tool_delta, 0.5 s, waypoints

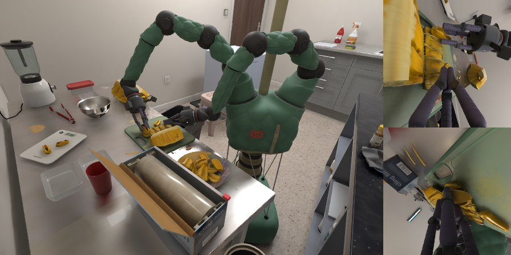R -219 528 854, 40 67 -62, -36 74 57, 28. L -123 530 905, -96 28 9, -28 -96 2, 2. Camera 1381, 1 53 85, 100 -2 0

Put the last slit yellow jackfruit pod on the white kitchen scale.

R500466470500500500495 L500497501500500500499
